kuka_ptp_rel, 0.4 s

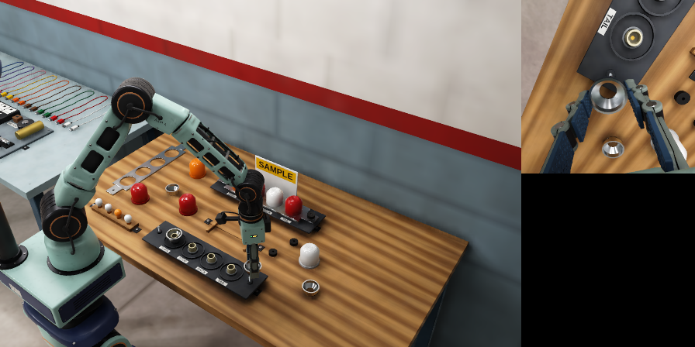R joints 32 33 -22 107 17 44 -18, 342 -362 111, 0 -1 -100, 71 71 0, 49. Torso joints 439. Base. Camera -475 -1001 1190, 65 48 -59, 59 -81 -1

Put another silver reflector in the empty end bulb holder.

PTP_REL {A1 -6.28, A2 -4.20, A3 0.56, A4 10.09, A5 -0.36, A6 -6.24, A7 5.11}
GRIP(47.4)
